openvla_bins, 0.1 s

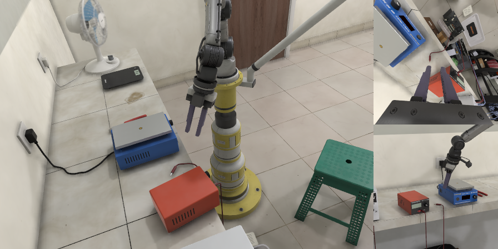R 20 18 855, -20 86 46, 91 34 -24, 24. Camera 701, -12 -77 -63

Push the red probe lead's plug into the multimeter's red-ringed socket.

116 141 134 126 125 131 77
